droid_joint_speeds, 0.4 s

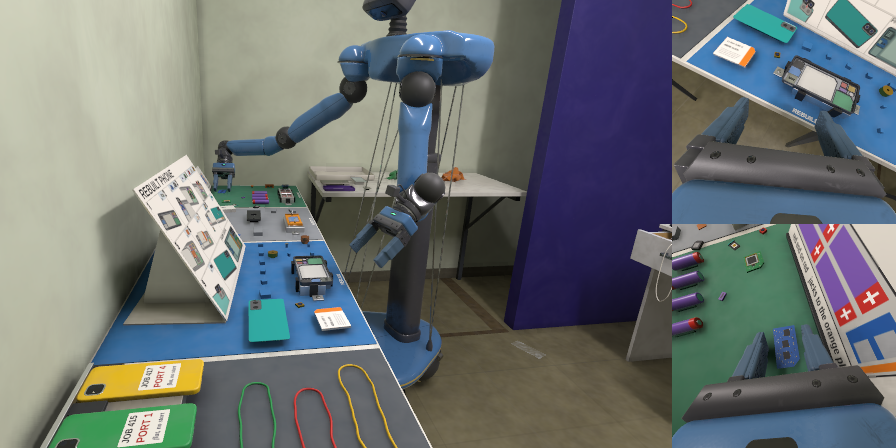R joints 45 48 36 43 -103 68, 564 -487 19, 24 69 -68, 94 -34 0, 48. L joints 61 10 108 40 -87 132, 441 576 84, 76 5 -64, 7 -100 0, 94. Torso joints 649. Base. Camera 932 1376 438, -43 -85 -29, -90 44 4

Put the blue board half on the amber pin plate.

[0.00, 0.01, -0.02, 0.00, 0.01, -0.01, 0.73, 0.00, 0.00, 0.00, 0.00, 0.00, 0.00, 0.00, 0.000, 0.000, 0.000, 0.000]
